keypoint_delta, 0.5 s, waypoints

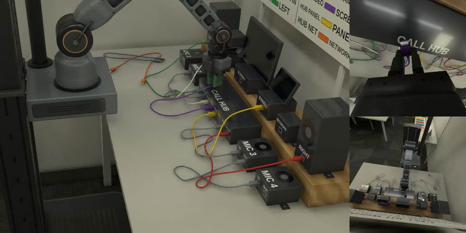R 179 769 1539, 0 100 -1, 65 0 -76, 19. Base. Camera 889, 2 51 86, 100 -4 0

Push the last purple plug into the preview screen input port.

R537482522523499490482499511 B500500500
